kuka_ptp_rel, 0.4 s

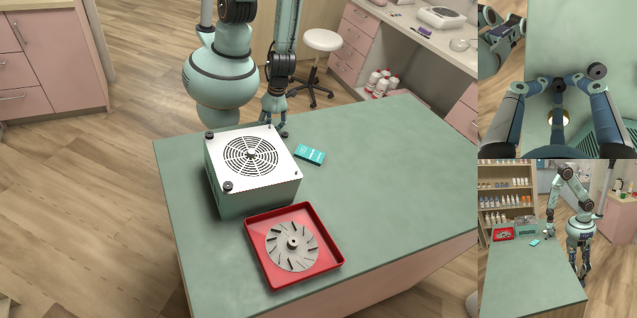R joints 87 34 133 19 14 0, 11 -358 876, 0 0 -100, -26 -96 0, 22, tips 0 -17 148, 17 10 147, -16 10 148. Torso joints 318. Base. Camera -414 -1051 1560, 28 62 -74, 94 -34 7

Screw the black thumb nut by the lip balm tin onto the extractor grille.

GRIP(4.2)
SET_thumb({thumb_x 0.0, thumb_y 9.5, thumb_z -6.6})
SET_index({index_x -13.7, index_y -7.4, index_z -9.4})
SET_middle({middle_x 12.7, middle_y -8.7, middle_z -9.4})
